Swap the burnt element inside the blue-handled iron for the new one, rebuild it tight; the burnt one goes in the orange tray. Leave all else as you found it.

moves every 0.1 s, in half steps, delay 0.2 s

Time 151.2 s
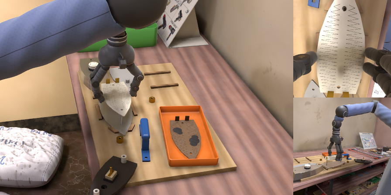C532 R487686547499600499403499475083t500444676i515549678m485550678e502567444

hold
hold
Rt500508499i500493499m500492499
Rt500507499i500492499m500493499
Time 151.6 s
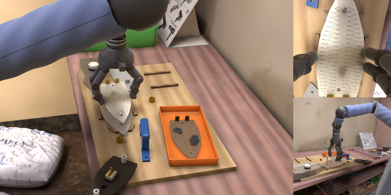C532 R486688546499600499403499475078t500447677i515546678m485548678e502568444

Rt500503500i500497500m500497500
R498498501t500504501m500499501
Rt500502501i500499501m500500501
R498490501i500500501m500500501
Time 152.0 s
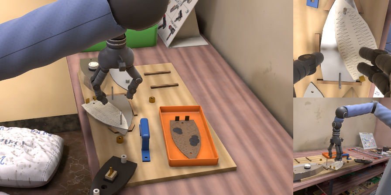C532 R486688546499600499403499475061t500456676i515539678m485540677e502568444

R498486501t500502500i500498500m500498500
Ri500501500m500500501
Rm500501500
Rt500502500i500498500m500498500
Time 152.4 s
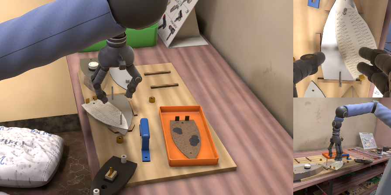C532 R486686546499600499403499475058t500458677i515539678m485539678e502568444

R493494504498490500500t500505500i500495500m500495500
R486490507498474501500
R481488510496464501500t500505500i500495500m500495500
R481488510496462501500t500505500i500495500m500495500
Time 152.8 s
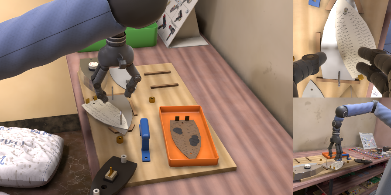C532 R485685547499600498406498467051t500462677i515536678m485536678e502567446

R483488510496462501500t500505500i500495500m500495500
R484490508496462501500t500505500i500495500m500495500e493482521
R484490508496462501500t500505500i500495500m500495500
R484490508496462501500t500505500i500495500m500495500
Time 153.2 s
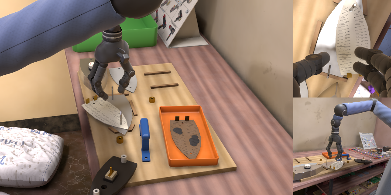C532 R482684549499600495419496442040t500468677i515530678m485530678e500563451

R484490506496462501500t500505500i500495500m500495500e484474523
R484490506496464501500t500505500i500495500m500495500e471452526
R484490506496464501500t500505500i500495500m500495500e471454526
R484490508496462501500t500505500i500495500m500495500e482472524
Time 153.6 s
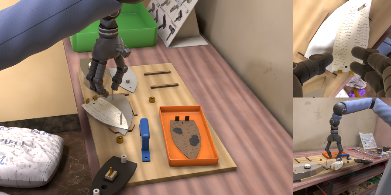C532 R480682550500600492435493424029t500473677i515525678m485525678e498559455

R486492509496462501500t500505500i500495500m500495500e491486522
R486494507496462501500t500505500i500495500m500495500e493488521
R484494506496462501500t500505500i500495500m500495500e491486520
R484494508496462501500t500505500i500495500m500495500
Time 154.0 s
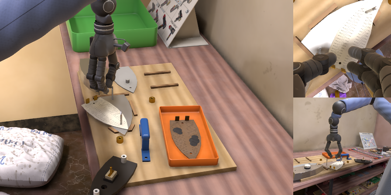C532 R477681551502599488461490408016t500480677i515518678m485519678e493551462

R484494508496462501500t500501500i500499500m500499500
R484494508496462501500t500504499i500497499m500497499
R484494508496462501500t500501500i500499500m500499500
R484494508496462501500t500503499i500497499m500497499
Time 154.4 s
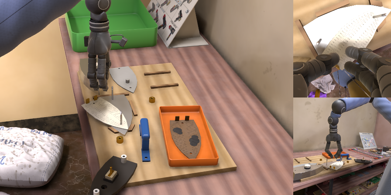C532 R474680553504599486488487402008t500484676i515515678m485515678e491548467

R484494508496464501500t500505498i500496499m500495499e490486518
R484494508496464501500t500499500i500501500m500500501e488484518
R482494508496462501500t500501500i500499500m500499500e488486518
R482496508496462501500t500497501i500501501m500501500e490490516
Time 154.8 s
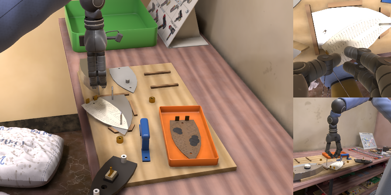C532 R471679554507599484515483402001t500488675i515512677m485511677e488544472

R482496508496462501500t500502500i500498500m500498499e490490516
R482496508496462501500t500505499i500496499m500496499e490490518
R482500508496462501500t500506498i500495498m500495498e491490519
R482504508496462501500t500498501i500501501m500502501
